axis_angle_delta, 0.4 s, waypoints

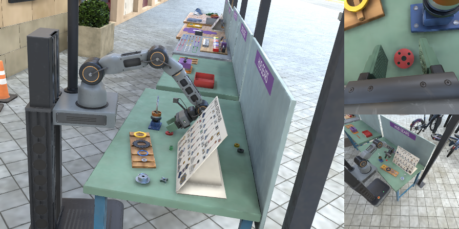R 453 -22 894, -78 9 -61, 11 99 0, 56. Base. Camera 227 -1645 1617, 13 92 -37, 99 -10 11

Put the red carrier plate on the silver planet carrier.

position: -0.2 -0.1 -1.9; rotation: -0.04 -0.14 -0.99 0.5
